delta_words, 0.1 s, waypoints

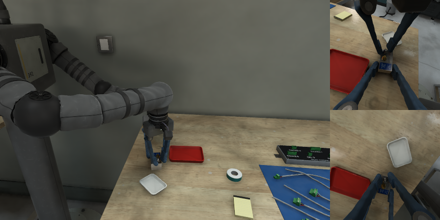R -22 482 625, 0 100 0, -87 0 -50, 18. L -37 503 687, 5 71 -70, -100 0 -8, 39. Camera 528, 0 41 91, 100 0 0

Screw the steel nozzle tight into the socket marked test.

R right 3 away 3 ccw 13 close 9 L right 1 away 1 cw 1 close 13
